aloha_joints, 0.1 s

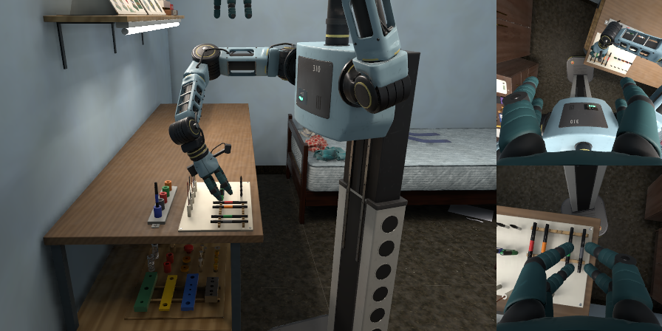R joints 94 28 -124 97 -60 68 153, 347 -100 115, -47 7 -88, 16 99 -1, 14, tips 19 -15 131, 19 15 131, -19 15 131, -19 -15 131. L joints 162 6 -119 67 -19 107 -37, 348 18 620, 0 0 -100, 0 -100 0, 112, tips 19 66 131, 19 -66 131, -19 -66 131, -19 66 131. Torso joints 787. Base. Camera 635 983 614, -30 -89 -35, -95 32 0
[2.830, 0.097, -2.085, 1.176, -0.335, 1.875, -0.645, 1.00, 0.019, 0.066, 0.131, 0.019, -0.066, 0.131, -0.019, -0.066, 0.131, -0.019, 0.066, 0.131, 1.649, 0.483, -2.163, 1.689, -1.046, 1.191, 2.677, 0.13, 0.019, -0.015, 0.131, 0.019, 0.015, 0.131, -0.019, 0.015, 0.131, -0.019, -0.015, 0.131, 0.787, 0.000, 0.000, 0.000]

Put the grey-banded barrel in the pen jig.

[2.830, 0.097, -2.085, 1.177, -0.335, 1.874, -0.645, 1.00, 0.019, 0.066, 0.131, 0.019, -0.066, 0.131, -0.019, -0.066, 0.131, -0.019, 0.066, 0.131, 1.494, 0.458, -2.184, 1.577, -1.031, 1.086, 2.689, 0.13, 0.019, -0.014, 0.131, 0.019, 0.015, 0.131, -0.019, 0.015, 0.131, -0.019, -0.016, 0.132, 0.787, 0.000, 0.000, 0.000]
